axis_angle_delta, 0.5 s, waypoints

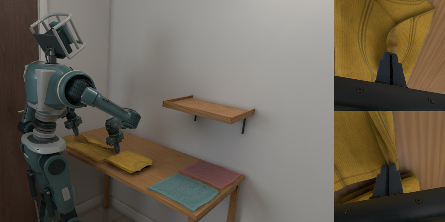R 427 -49 37, 29 4 -96, 95 10 29, 3. L 319 295 67, 30 5 -95, 95 11 30, 2. Base. Camera -582 -1430 754, 70 67 -24, 71 -70 8

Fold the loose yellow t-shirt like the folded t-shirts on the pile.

right position: -0.3 0.0 -0.5; rotation: 0.14 -0.99 0.01 1.8; gripper: 0.0
left position: -1.2 -0.2 -2.8; rotation: 0.15 -0.99 0.01 1.6; gripper: 0.0
base: 0.0 0.0 0.0
